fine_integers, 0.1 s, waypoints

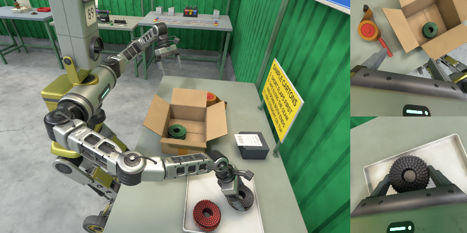R 713 -241 34, 57 -7 -82, -12 -99 0, 96. L 356 299 273, 34 -28 -90, -65 -76 0, 110. Base. Camera 495 -676 753, -9 77 -63, 99 13 2
71273,-24075,3352,29549,-1701,9291,9646,35624,29858,27335,27418,-10049,6366,11000,0,0,0

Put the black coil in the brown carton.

71273,-24074,5252,29510,-1842,9268,8795,35592,29837,27357,27407,-10033,6424,11000,-5,-3,4
